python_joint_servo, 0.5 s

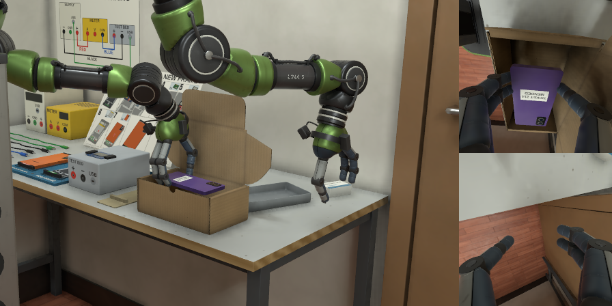R joints 18 17 70 -5 -106 -19, 554 -364 114, 34 3 -94, 94 -1 34, 68, tips 0 -43 145, 12 42 146, -12 42 146. L joints -42 -8 93 -29 -55 -120, 398 -23 90, 2 -14 -99, 100 8 0, 66, tips 0 41 145, 12 -41 147, -12 -42 147. Torso joints 770. Base. Camera -547 -1088 494, 71 67 -24, 69 -72 3
right.servo_j([0.311, 0.298, 1.221, -0.085, -1.858, -0.329])
right.gripper.move(0.068)
right.move_thumb(0.000, -0.043, 0.145)
right.move_index(0.012, 0.042, 0.146)
right.move_middle(-0.012, 0.042, 0.146)
left.servo_j([-0.732, -0.134, 1.630, -0.507, -0.954, -2.097])
left.gripper.move(0.066)
left.move_thumb(0.000, 0.041, 0.145)
left.move_index(0.012, -0.041, 0.147)
left.move_middle(-0.012, -0.042, 0.147)
torso.move(0.770)
base.move(0.000, 0.000, 0.000)

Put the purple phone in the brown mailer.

right.move_thumb(0.000, -0.044, 0.145)
left.servo_j([-0.715, -0.071, 1.364, -0.588, -0.770, -1.974])
left.gripper.move(0.051)
left.move_thumb(0.000, 0.013, 0.139)
left.move_index(0.012, -0.017, 0.143)
left.move_middle(-0.012, -0.018, 0.143)
